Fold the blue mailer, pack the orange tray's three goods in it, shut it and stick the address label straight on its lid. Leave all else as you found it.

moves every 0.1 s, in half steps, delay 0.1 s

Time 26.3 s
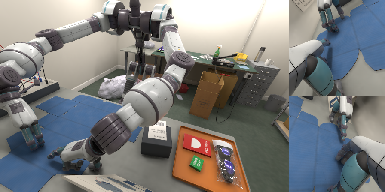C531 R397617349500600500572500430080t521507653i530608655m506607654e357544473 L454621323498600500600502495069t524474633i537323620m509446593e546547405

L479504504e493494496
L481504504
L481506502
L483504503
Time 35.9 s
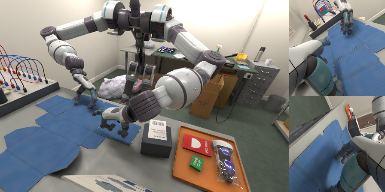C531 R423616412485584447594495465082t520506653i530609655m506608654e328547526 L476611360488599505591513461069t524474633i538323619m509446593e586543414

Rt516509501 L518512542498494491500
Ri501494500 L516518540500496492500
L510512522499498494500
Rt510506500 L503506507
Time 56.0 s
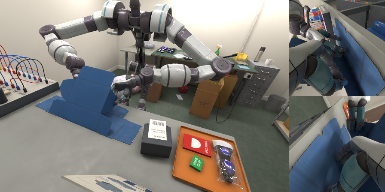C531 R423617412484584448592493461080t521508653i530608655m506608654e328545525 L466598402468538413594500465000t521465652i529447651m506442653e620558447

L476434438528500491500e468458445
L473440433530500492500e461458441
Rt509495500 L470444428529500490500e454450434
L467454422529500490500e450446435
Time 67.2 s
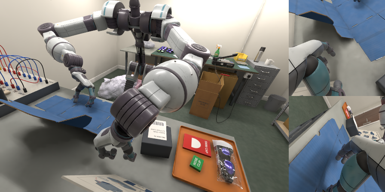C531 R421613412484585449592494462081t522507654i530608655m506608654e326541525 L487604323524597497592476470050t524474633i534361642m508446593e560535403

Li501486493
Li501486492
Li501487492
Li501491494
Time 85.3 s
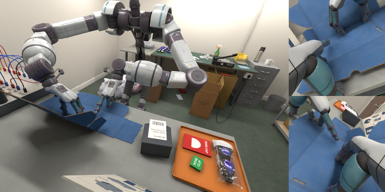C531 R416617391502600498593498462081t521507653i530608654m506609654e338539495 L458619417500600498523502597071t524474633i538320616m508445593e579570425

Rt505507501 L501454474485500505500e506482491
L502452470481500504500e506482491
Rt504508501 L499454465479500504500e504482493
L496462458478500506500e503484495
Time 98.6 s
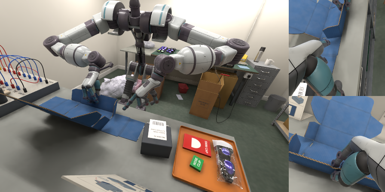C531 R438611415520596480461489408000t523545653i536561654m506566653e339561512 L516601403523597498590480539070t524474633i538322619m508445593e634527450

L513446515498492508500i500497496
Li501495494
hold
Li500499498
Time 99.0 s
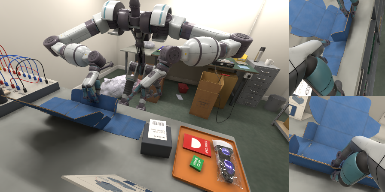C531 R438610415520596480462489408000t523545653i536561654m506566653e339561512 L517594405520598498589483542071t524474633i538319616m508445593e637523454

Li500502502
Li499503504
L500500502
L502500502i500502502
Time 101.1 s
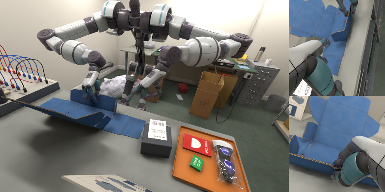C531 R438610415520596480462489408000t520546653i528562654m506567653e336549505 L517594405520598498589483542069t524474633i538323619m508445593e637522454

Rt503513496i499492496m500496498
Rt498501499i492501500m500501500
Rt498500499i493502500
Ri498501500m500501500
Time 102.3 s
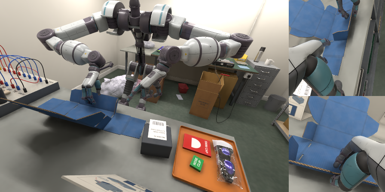C531 R438610415520596480462489408028t521533653i529581655m506582654e336549505 L517594405520598498589483542069t524474633i538323619m508445593e637522454

Rt500501500
hold
R503494505500496500500t500501500
R506484509500490500500
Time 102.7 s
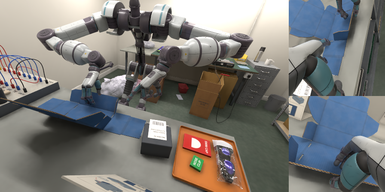C531 R438610415520596480462489408034t521531653i529585655m506585654e336549505 L517594405520598498589483542069t524474633i538323619m508445593e637522454

R507474516500488500500
R509470518500488500500
R510458520500488500500e487472505 L481484502501502504500
R510446522498494500500e487470503 L452462506502506511500
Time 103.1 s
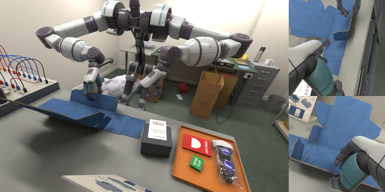C531 R440605419521596482470489405034t521531653i529585655m506585654e334546507 L517594405520598498589483542069t524474633i538323619m508445593e637522454

R499438524498494502500e483464511 L429444508501508515500
R487438524500488502500e477456524 L418436510503508517500
R463444519503476505500e463436550 L414432513504510519500e466508456
R438450514507462506500e453416578 L414432513504510519500
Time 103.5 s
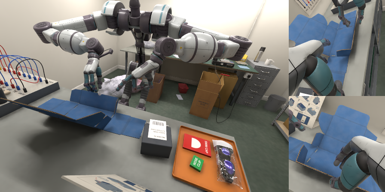C531 R439592424521596483478487403034t521531653i529585655m506585654e331538510 L502582407508600499593493536069t524474633i538323619m508445593e633525447

R420452510511454506500e452408594 L437450508501508515500
R414456511513452507500e461412592 L471480504
R414454509511452506500 L496496501
R417454507511452506500
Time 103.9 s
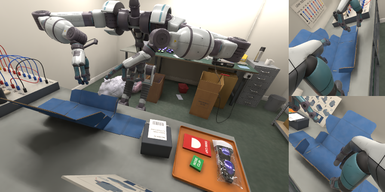C531 R421581428518598498516496401034t521531653i529585655m506585654e320517531 L490573409501600499595500532069t524474633i538323619m508445593e627526440

R438464506509464504500
R467482501506482499500
R490496498502496498500
R498500498
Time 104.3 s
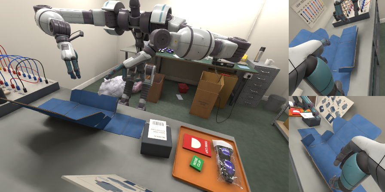C531 R412577429517598506532500405034t521531653i529585655m506585654e319512537 L491573409500600500595500532069t524474633i538323619m508445593e627526441

hold
Lt498500500i499502502
Lt500505509i497511513m499499514
Lt500519519i495526524m498486539
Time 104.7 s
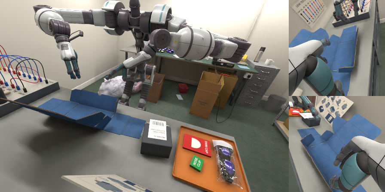C531 R412577429517598505532500405034t521531653i529585655m506585654e319512537 L491573409500600499595500532068t523475635i537326623m508446596e627526441

Lt499534518i494538528m498450556
Li495536522m498434546
Lt499520500i497523511m499446521
Lt499509498m500472503
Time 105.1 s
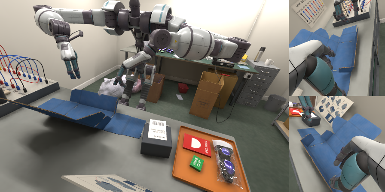C531 R412577429517598505532500405034t521531653i529585655m506585654e319512537 L491573409500600500595500532109t522507654i531364651m506392655e627526441

Lm500485499
hold
hold
Rt500499501i500502501m500499500
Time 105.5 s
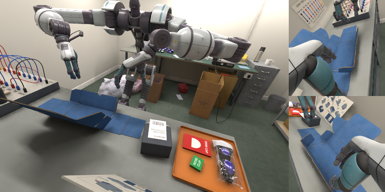C531 R412577429517598505532500405034t521531653i529585655m506585654e319512537 L491573409500600500595500532119t521514652i530370653m505370655e627526441

Rt500490502i499513502m500490495
Rt500475502i496524502m501474473
Rt500464500i493536499m502473455
Rt500466497i493531496m503484452
Rm502494467
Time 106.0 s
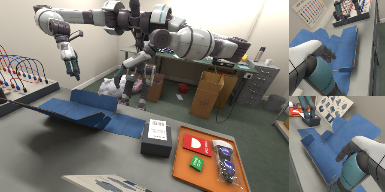C531 R412577429517598505532500405066t521501655i524618656m508557618e319512537 L491573409500600500595500532119t521514652i530370653m505370654e627526441

Rm500499485
Ri500502499m500498493
hold
Rt500499500
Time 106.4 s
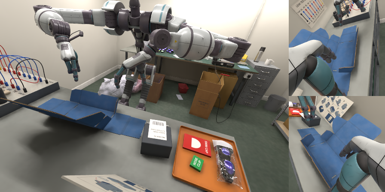C531 R412577429517598505532500405084t521487652i521628653m508555595e319512537 L491573409500600500595500532119t521514652i530370653m505370654e627526441

hold
hold
R461508490507488507500t501503501i500497500 L464510485500512500500t500493501i500507501m500502500
R423514478513478515500t501507501i500494500 L429520469500524500500t500490501i500511501m500506500
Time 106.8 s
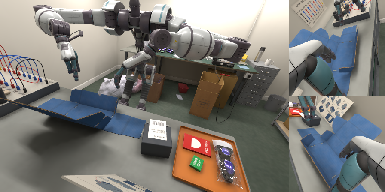C531 R410577428514599507535502406081t521487652i522623655m508554593e319512536 L489574408500600499596500529119t521512652i530372654m505370654e625528438

R404518470515474515500t500509501i500492500 L410526459502530500500t500488501i500512501m500509500
R404518470515474515500t500510500i500492499e505488475 L410524459500530500500t500489500i500511500m500511500
R405516474517474518500t499510500i499492499e504486470 L412522462498530500500t500489500i500506500m500511500
R409514477516474520500t500511500i500491500e508490461 L415520466498530500500t500494500i500506500m500511500
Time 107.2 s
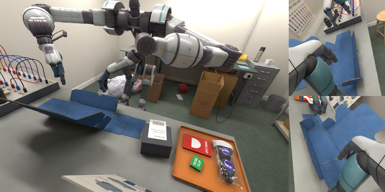C531 R391581424502598519549515414066t522498653i522613655m508554593e320510534 L472578400500600500600500509095t522499653i530386654m506381654e611535427

R411516478517474518500t500511500i500490496e508496461 L417524467500530500500t500495500i500505500m500505500
R410516473515474517500t500510499i501489491e508494459 L416520462500528502500m500505500
R411522474515476517500t501510494i502490486 L419528465500526500500t500496500m501500500
R420518471516478520500t502511486i503491485 L427526469498524500500t500492500i500504500m500502500e417516469
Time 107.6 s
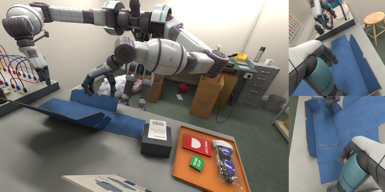C531 R369585419484594530563533430043t522513652i523597646m508554593e322509524 L452584392501600501599499485081t522492653i530391654m506389654e585543413

R443520468517488518500t502511482i501497492 L446530477498520502500t499500500i500501500m500502500e437512481
R471526463517498516500t501505489i501497495 L466540485498512502500t500502500
R492534460518506514500t500504493i500498498 L487550493500506500500
R503530456516510513500t500501500i500499500 L496548497i500499500m500501500
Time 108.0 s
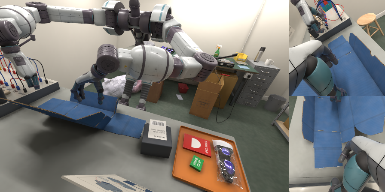C531 R360589413475588539563546437030t524523636i524592636m508554593e325509514 L443591389501600500597499475079t521491653i530393654m506391654e575545411

R504522470510506510500t500506499i500496499m500500497 L500552500
Rt500501498i500499499m500501500 L500552500
Rt500501500i500499499m500500501 L500550502
Rt500500499i500501500 L499550504e503516507
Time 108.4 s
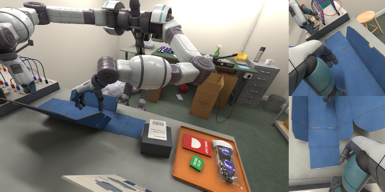C531 R360592408471584546558553438026t524526634i525590635m508555592e329510503 L443603388501600500597500474079t521492653i530392654m506392654e574552413

L502552502498500500500
L502548498
L500530498
hold
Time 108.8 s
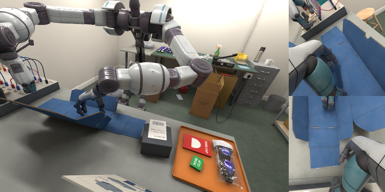C531 R360592408471584545558553438025t524527634i525590635m508554593e329510503 L443613388501600500597499474080t521492653i530392654m506392654e574555414

L500500502
L500500502
Ri504494503
hold
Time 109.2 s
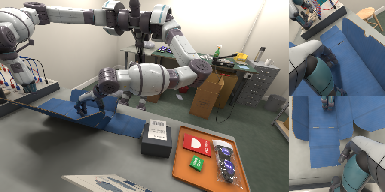C531 R360592408471584545558553438025t524527634i525590635m508554593e329510503 L443613389501600500597499474080t521492653i530392654m506392654e574555414

Ri504494503
Ri502504503
Ri502513504
Ri502513503
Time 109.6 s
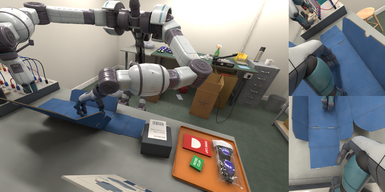C531 R360592408471584545558553438024t524527634i530587640m508554593e329510503 L443613388501600500597499474080t521492653i530392654m506392654e574555414

Ri502513503
Ri502514502
Ri501514501
Ri501514500
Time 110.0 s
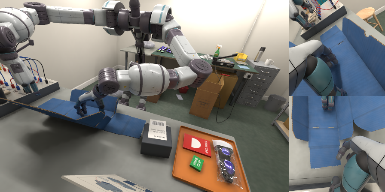C531 R360592408471584545558553438033t524526634i532605644m508554593e329510503 L443613388501600500597499474080t521492653i530392654m506392654e574555414

Ri501514499
Ri501514499
Ri501514498
Ri497494504
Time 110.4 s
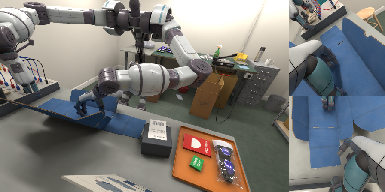C531 R360592408471584545558553438042t524527634i533623643m508554593e329510503 L443613388501600500597499474080t521492653i530392654m506392654e574555414

Ri497494504
Ri500507500
Ri503515497
Ri503515497
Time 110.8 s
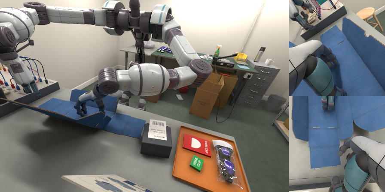C531 R360592408471584545558553438045t524527634i532630644m508554593e329510503 L443613388501600500597499474080t521492653i530392654m506392654e574555414

Ri502514495
Ri501514495
Ri501514494
Ri501514493
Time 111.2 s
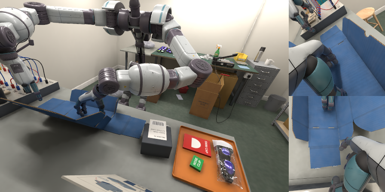C531 R360592408471584545558553438053t524527634i534645640m508554593e329510503 L443613388501600500597499474080t521492653i530392654m506392654e574555414

Ri501514492
Ri501512492
Ri501509494
Ri501506496
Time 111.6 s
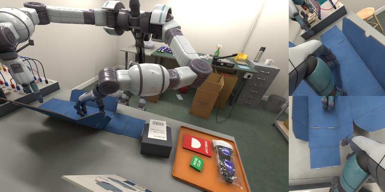C531 R360592408471584545558553438061t524526634i536662630m508554593e329510503 L443613388501600500597499474080t521492653i530392654m506392654e574555414

R500504498i501504498 L500502500
R497522483504500499500i501504498 L500512500
R492542468507500497500i500504498 L500524498
R492552460507500495500i500504498 L501528496
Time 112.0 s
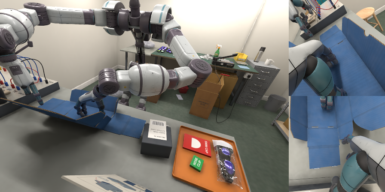C531 R360597405472584548559554439065t524526634i537669626m508554593e331512499 L443615389501600500597499474080t521492653i530392654m506392654e574556414

R496550460505498495500i500504497e528522455 L501522496
R506544471501494496500i500504497 L502522498
R519538477496490497500i501505496 Lt499500500
R524536480495486497500i501504496 Lm499499501
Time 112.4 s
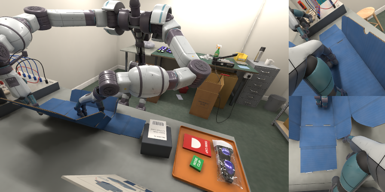C531 R360605399474583549562553442067t524526634i537674623m508554593e336516492 L443615389500600500597500474079t522493653i530393654m506393654e573556415

R524528484495486495500i502505495
R520516504497488495500i508509489 Lm499498501
R512502523498490500500i513510488 Li500498501
R511490535493484503500i513509489 Lt498497501i500497501m499495502
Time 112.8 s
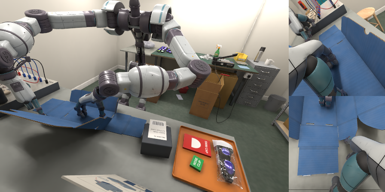C531 R363610399473586544566550444067t524526634i530674623m508554593e337520491 L442615388500600500597500474080t522495653i530394654m506394654e573557415

R517484536487476503500i513509488 Lt498496501
R526484532485472503500i513507490e475482544 L502524498i500496500m500495501
R528488524485472503500i510503493 Lt498496500m500495501
R528492514484474501500i503499500 Lt499499500m500497501
